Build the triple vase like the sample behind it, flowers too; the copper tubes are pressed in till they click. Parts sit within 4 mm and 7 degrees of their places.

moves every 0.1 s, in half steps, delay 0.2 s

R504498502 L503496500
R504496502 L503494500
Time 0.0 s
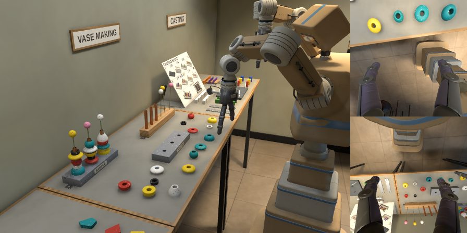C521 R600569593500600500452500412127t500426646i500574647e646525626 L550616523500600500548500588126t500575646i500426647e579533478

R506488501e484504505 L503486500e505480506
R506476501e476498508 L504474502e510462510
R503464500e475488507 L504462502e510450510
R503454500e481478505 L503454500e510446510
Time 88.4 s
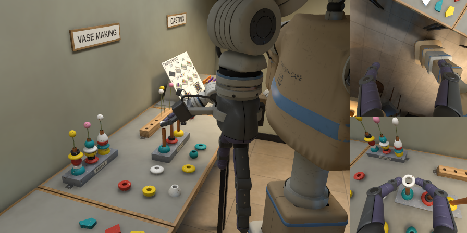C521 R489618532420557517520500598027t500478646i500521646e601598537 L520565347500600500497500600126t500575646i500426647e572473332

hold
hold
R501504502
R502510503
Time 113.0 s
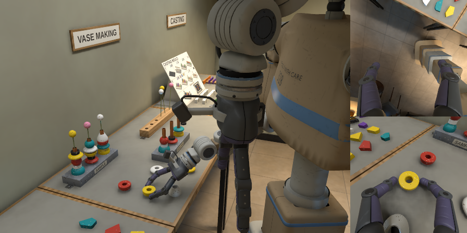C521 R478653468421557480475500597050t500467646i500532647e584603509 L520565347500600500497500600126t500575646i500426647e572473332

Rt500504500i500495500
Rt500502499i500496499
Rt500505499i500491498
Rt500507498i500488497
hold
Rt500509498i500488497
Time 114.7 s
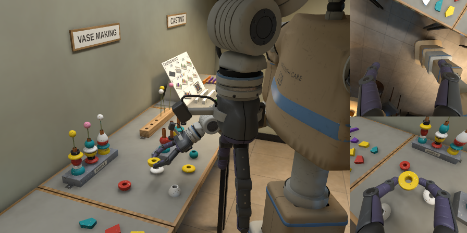C521 R483630489418557492491500600041t500471646i500528647e594603519 L520565347500600500497500600126t500575646i500426647e572473332

R522446607500532500500e507498509
R525454607500532500500
R525458610501530502500
R523464611503528500500
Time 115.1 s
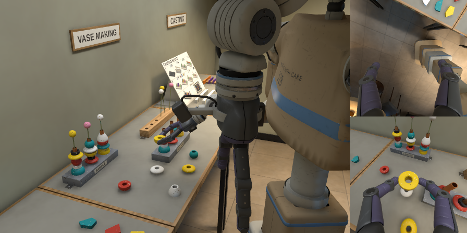C521 R489618514419558511514501599041t500471646i500528647e597603522 L520565347500600500497500600126t500575646i500426647e572473332

R524468613502528499500
R526478614500526500500e511488553
R526492612500522500500
R520508591501514502500
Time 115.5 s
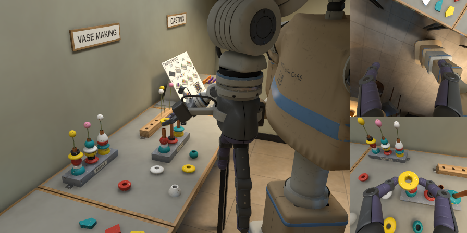C521 R493612533422558524530501595041t500471646i500528647e599601528 L520565347500600500497500600126t500575646i500426647e572473332

R515520565501508502500
R511524534
R507522512500500500500
R502516503
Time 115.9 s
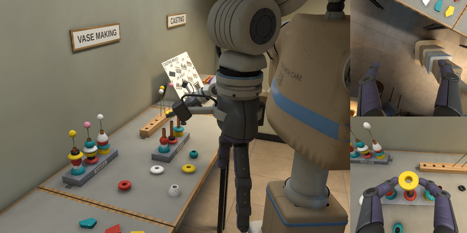C521 R497615550424557532539500592041t500471646i500528647e607596540 L520564347500600500497500600126t500575646i500426647e572473332

R501508502
R503502500
hold
hold
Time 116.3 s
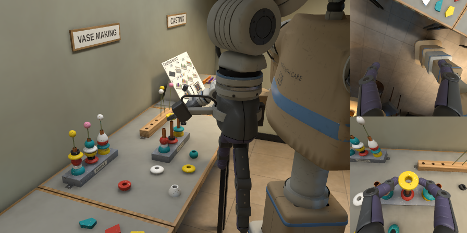C521 R497618551424557532539500592041t500471646i500528647e608595541 L520565347500600500497500600126t500575646i500426647e572473332

hold
R502502499
R503508500501500502500
R503514500
R503520500
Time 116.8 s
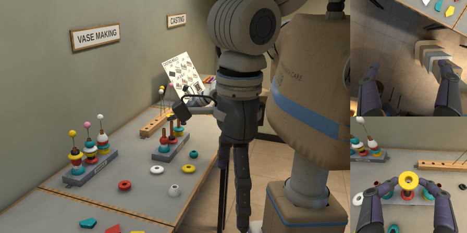C521 R497619551424557532539500592041t500471646i500528647e608596540 L520565347500600500497500600126t500575646i500426647e572473332

R502536499
R502552499e502502493
R503564500
R503566500
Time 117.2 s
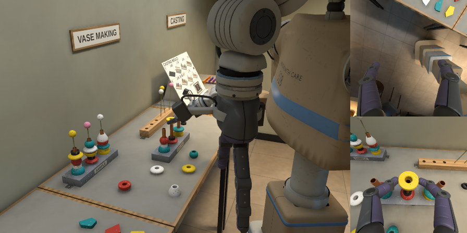C521 R497625551424557532538500592041t500471646i500528647e609596538 L520565347500600500497500600126t500575646i500426647e572473332

R503550500
R503528500
R502512499
hold
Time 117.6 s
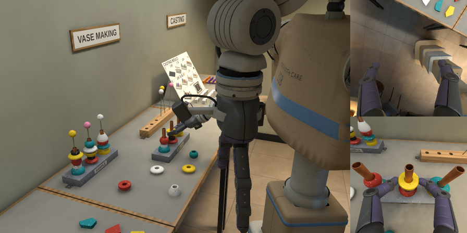C521 R497637551424557532539500592041t500471646i500528647e609597536 L520565347500600500497500600126t500575646i500426647e572473332

hold
hold
R503498500t500504499i500494498
Rt500499500i500499500
Rt500498500i500502500
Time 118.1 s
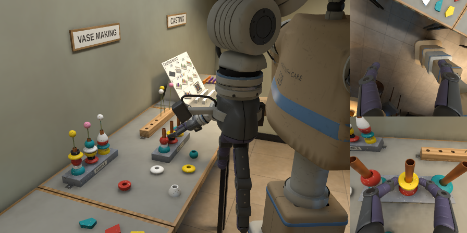C521 R497638551424557532538500592041t500471646i500528647e609597536 L520565347500600500497500600126t500575646i500426647e572473332

R501492502t500496500i500504500
R503482500t500494500i500508500
R507472499t500494500
R514456495500498500500t500497500i500504500
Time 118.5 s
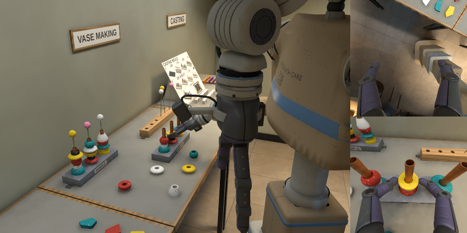C521 R498636551424557532538500592052t500465646i500533647e609597536 L520565347500600500497500600126t500575646i500426647e572473332

R520438487500496500500
R519422470500492500500e513492510
R511418449500488500500e499500498
R491432426500484500500e474520467
